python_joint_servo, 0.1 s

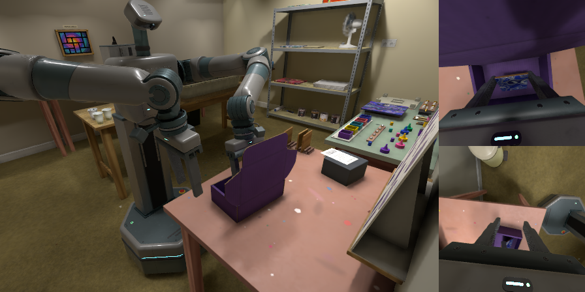R joints 112 44 -113 92 -69 77 -42, 651 -278 172, 1 14 -99, -100 10 0, 65. L joints 100 5 -111 79 -87 66 -117, 696 -57 69, 21 -4 -98, -19 -98 0, 90. Torso joints 616. Base. Camera 1041 -569 524, -61 65 -45, 74 67 -3
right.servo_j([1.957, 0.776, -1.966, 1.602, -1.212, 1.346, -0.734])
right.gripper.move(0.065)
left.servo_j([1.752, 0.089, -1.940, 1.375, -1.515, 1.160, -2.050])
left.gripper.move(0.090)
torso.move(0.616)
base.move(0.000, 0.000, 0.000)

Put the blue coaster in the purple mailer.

right.servo_j([1.958, 0.776, -1.965, 1.603, -1.212, 1.347, -0.733])
left.servo_j([1.701, 0.070, -1.971, 1.330, -1.582, 1.102, -2.043])
left.gripper.move(0.079)
